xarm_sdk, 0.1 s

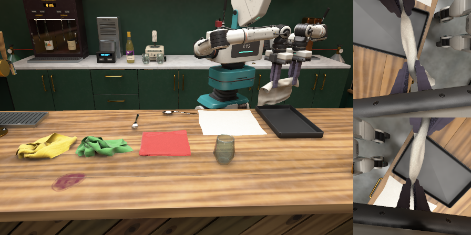R 427 -40 1086, 0 0 -100, 100 2 0, 8. L 428 91 1088, 0 -1 -100, -100 1 0, 18. Base. Camera 1340 -1047 1463, -82 41 -40, 45 89 1
right.set_servo_cartesian([426.8, -39.7, 1086.3, 180.0, 0.1, 91.4])
right.set_gripper_position(55)
left.set_servo_cartesian([428.0, 91.1, 1087.6, 179.9, -0.4, -90.4])
left.set_gripper_position(118)
base.move(0.0, 0.0, 0.0)

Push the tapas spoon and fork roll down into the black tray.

right.set_servo_cartesian([426.9, -39.9, 1086.5, 180.0, 0.1, 91.1])
right.set_gripper_position(46)
left.set_servo_cartesian([427.8, 90.8, 1087.9, 179.9, -0.4, -90.3])
left.set_gripper_position(97)
base.move(0.0, 0.0, -0.6)
